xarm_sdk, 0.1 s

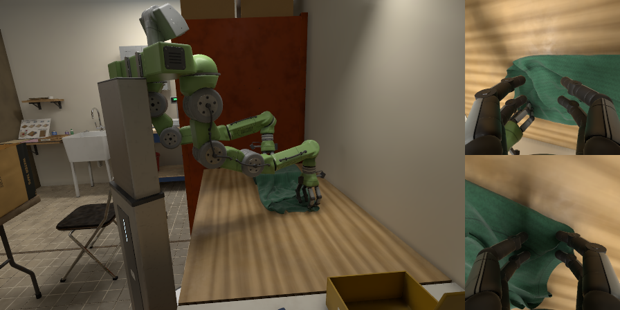R 545 -325 22, -1 0 -100, -31 -95 0, 43, tips 18 -30 146, 18 29 146, -18 29 146, -18 -30 146. L 498 -126 147, -18 -19 -96, 67 70 -26, 56, tips 18 37 146, 18 -35 147, -18 -35 146, -18 35 147. Base. Camera -378 -902 533, 62 74 -25, 76 -65 -5
right.set_servo_cartesian([544.6, -325.5, 22.3, 179.8, 0.2, -18.0])
right.set_gripper_position(291)
right.move_thumb(18.4, -30.0, 146.5)
right.move_index(18.4, 29.2, 146.3)
right.move_middle(-18.4, 29.3, 146.2)
right.move_ring(-18.4, -29.8, 146.2)
left.set_servo_cartesian([498.5, -126.1, 147.3, -164.7, 0.2, 136.4])
left.set_gripper_position(377)
left.move_thumb(18.4, 36.5, 146.3)
left.move_index(18.4, -35.4, 146.7)
left.move_middle(-18.4, -34.6, 146.3)
left.move_ring(-18.4, 35.0, 146.6)
base.move(0.0, 0.0, 0.0)

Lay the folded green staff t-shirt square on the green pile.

right.set_servo_cartesian([544.6, -325.7, 15.7, 179.8, 0.1, -18.0])
right.set_gripper_position(292)
right.move_thumb(18.4, -30.3, 146.5)
right.move_index(18.4, 29.7, 146.4)
right.move_middle(-18.4, 29.7, 146.2)
right.move_ring(-18.4, -30.2, 146.2)
left.set_servo_cartesian([497.6, -126.4, 147.0, -165.0, 0.1, 136.9])
left.set_gripper_position(332)
left.move_thumb(18.4, 32.0, 145.8)
left.move_index(18.4, -27.9, 145.8)
left.move_middle(-18.4, -27.7, 145.3)
left.move_ring(-18.4, 27.6, 145.6)
